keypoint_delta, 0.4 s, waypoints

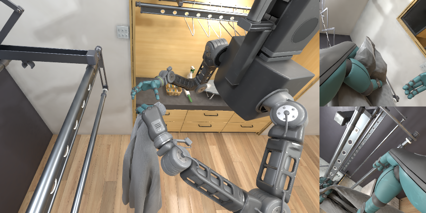R -11 529 550, -4 3 -100, -100 -8 4, 96, tips 15 -12 123, 21 105 125, 4 106 125, -13 107 121. L -11 447 394, -47 43 77, 29 90 -33, 0, tips 20 -29 124, 20 -46 124, 5 -42 123, -11 -44 119. Base. Camera 2015, 8 73 68, 99 -11 0

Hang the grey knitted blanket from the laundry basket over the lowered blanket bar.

R498499485500500500500500500t500500500i500501500m500500500r500500500 L500494500500505497500505498t501457478i498522487m501508494r500500500
